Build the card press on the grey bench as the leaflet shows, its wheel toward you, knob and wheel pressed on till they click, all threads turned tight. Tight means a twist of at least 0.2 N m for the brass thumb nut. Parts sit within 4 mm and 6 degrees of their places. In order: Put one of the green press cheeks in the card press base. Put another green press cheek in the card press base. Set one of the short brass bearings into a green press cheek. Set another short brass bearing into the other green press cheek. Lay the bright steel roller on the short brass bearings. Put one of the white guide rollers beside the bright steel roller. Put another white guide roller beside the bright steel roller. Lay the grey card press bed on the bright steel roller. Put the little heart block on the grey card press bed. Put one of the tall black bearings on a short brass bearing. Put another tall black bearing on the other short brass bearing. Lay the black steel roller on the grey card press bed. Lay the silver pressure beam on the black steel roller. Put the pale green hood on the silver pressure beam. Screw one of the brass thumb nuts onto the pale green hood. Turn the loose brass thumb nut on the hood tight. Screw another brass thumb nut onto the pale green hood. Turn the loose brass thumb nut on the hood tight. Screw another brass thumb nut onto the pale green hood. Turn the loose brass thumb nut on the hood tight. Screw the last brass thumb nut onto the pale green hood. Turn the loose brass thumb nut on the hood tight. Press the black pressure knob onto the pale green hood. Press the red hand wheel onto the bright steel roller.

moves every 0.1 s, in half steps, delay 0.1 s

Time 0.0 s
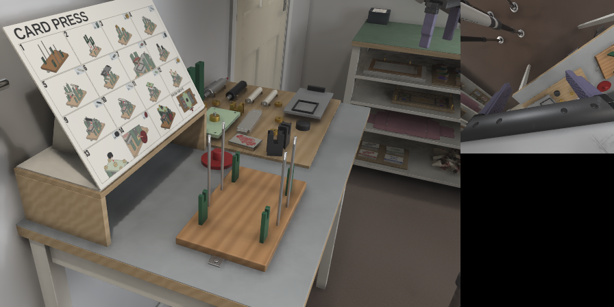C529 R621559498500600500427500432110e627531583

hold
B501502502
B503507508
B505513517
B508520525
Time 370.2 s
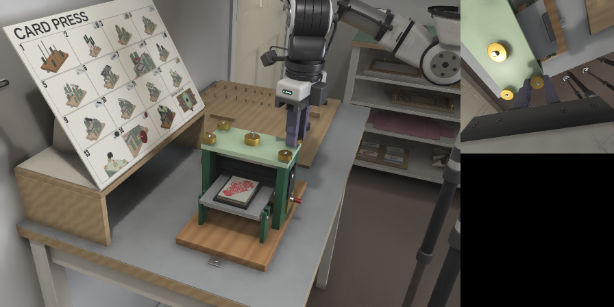C529 R536593435500600500572500569025e548536525

R500500500500608500510
R500500500500570500500
R500500500500530500500
hold
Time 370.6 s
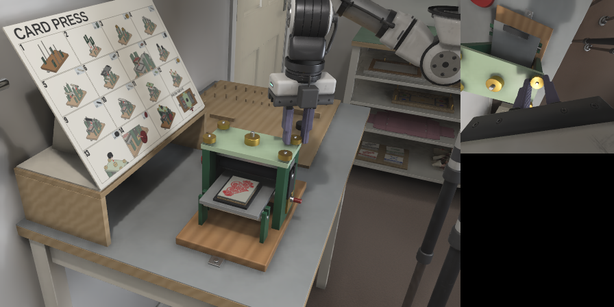C529 R536593435501600500599499514030e550531525

R500500500
hold
hold
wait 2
R500500500500454500500e491522501
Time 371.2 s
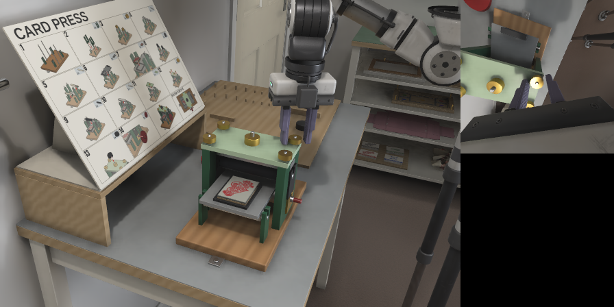C529 R536593435501600500599499513035e550531525

R500500500500406500500
R500500500500386500500
R500500500500384500500
R500500500500384500500e486540497
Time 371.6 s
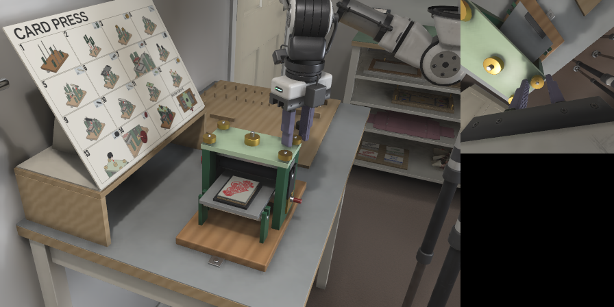C529 R536593435500600500565500576035e547538525

R500500500500384500500
R500502500501384498500
R500500500500384500500
R500500500500384500500
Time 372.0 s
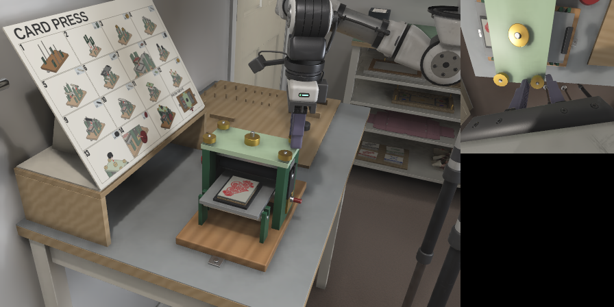C529 R536593435501600500487500599035e545546525

R500500500500384500500
R500500500500386500500e500500500
R501500498498386499500
R500500500500384500500
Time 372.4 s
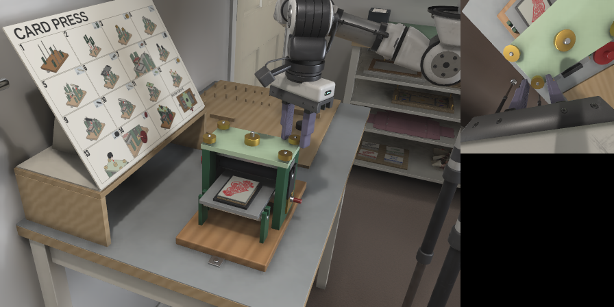C529 R536593435500600500418500557035e544548525

R500502500501384498500e500498500
R500500500501384498500
R500498500500384500500e498508499
R500500500498384499500e503494503
